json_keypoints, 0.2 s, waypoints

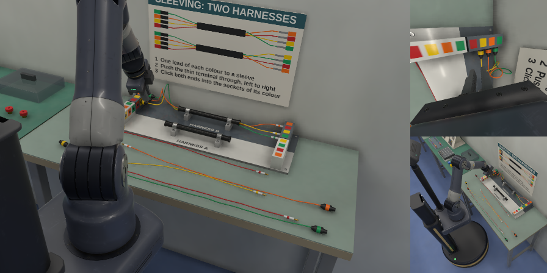R 568 224 90, 47 5 -88, 83 30 46, 14. Base. Camera -381 -430 691, 76 34 -55, 44 -89 6
{"arm": {"points": [512.0, 218.4, 195.8, 554.3, 218.8, 82.2, 582.4, 229.0, 97.7]}, "base": [0.0, 0.0, 0.000]}

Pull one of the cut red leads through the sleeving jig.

{"arm": {"points": [503.9, 143.4, 210.6, 540.3, 135.2, 95.3, 560.1, 160.7, 104.6]}, "base": [0.0, 0.1, 0.001]}
